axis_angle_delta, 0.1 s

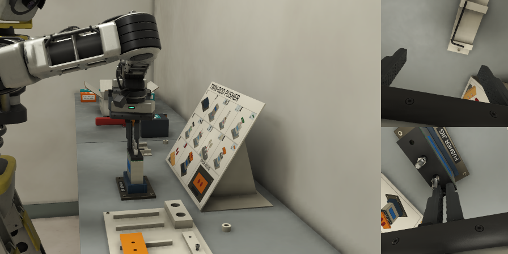R 355 -34 116, 0 0 -100, -95 32 0, 7. L 383 256 142, 0 0 -100, 100 0 0, 110. Base. Camera 193 -1206 436, 26 94 -22, 97 -26 3

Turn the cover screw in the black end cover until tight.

right position: 0.0 0.0 0.0; rotation: 0.00 0.00 -1.00 24.0; gripper: 2.2
left position: 0.0 0.0 0.0
base: 0.0 0.0 0.0
